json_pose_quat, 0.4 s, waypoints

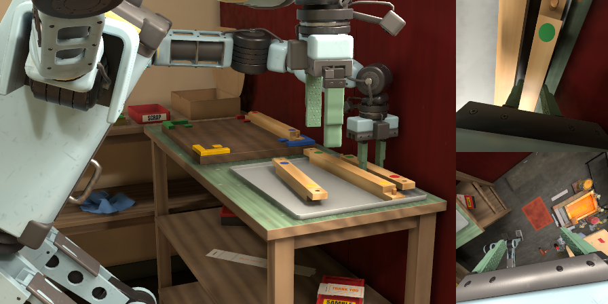R 436 -419 258, 0 0 -100, 0 -100 0, 110. L 679 162 29, 0 0 -100, 95 30 0, 34. Base. Camera 271 -1186 428, 5 97 -25, 100 -6 -2
{"right": {"position": [0.436, -0.419, 0.258], "rotation": [0.000, 1.000, 0.000, 0.000], "gripper": 0.110}, "left": {"position": [0.679, 0.162, 0.029], "rotation": [0.002, 0.591, 0.806, -0.001], "gripper": 0.034}, "base": [0.000, 0.000, 0.000]}

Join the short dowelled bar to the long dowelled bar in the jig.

{"left": {"position": [0.679, 0.162, 0.036], "rotation": [0.002, 0.591, 0.807, -0.001], "gripper": 0.019}}
